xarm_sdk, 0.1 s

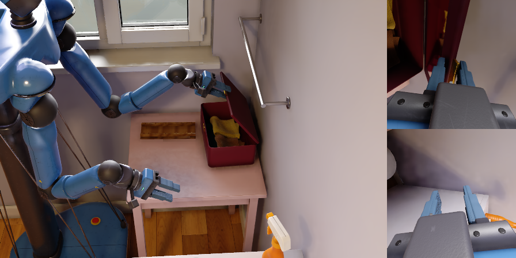R 477 -315 251, 87 1 -49, 49 0 87, 42. L 703 191 279, 88 4 -46, 46 3 89, 25. Base. Camera 495 -1392 1468, 4 75 -66, 100 -5 0
right.set_servo_cartesian([477.1, -315.4, 250.9, 119.4, -0.1, 90.6])
right.set_gripper_position(384)
left.set_servo_cartesian([702.7, 191.0, 279.1, 117.7, 0.1, 93.0])
left.set_gripper_position(226)
base.move(0.0, 0.0, 0.0)

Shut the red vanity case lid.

right.set_servo_cartesian([477.1, -315.4, 251.1, 119.4, 0.0, 90.6])
left.set_servo_cartesian([684.9, 189.9, 263.2, 115.9, -0.3, 93.0])
left.set_gripper_position(190)
base.move(-0.1, 0.0, 0.0)
